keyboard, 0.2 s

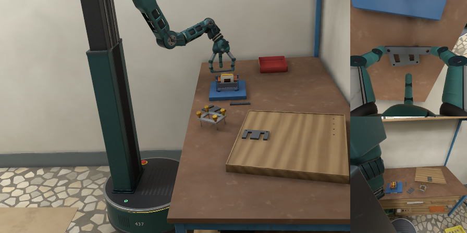R 185 710 2115, 0 100 -1, -86 0 51, 97, tips 0 -63 152, 53 30 152, -39 23 152. Base. Camera 774, -4 42 91, 99 10 0

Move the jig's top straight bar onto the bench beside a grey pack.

> a7 f12 w43 q3 x14 thumb 0 1 0 index -1 -1 0 middle 1 0 0
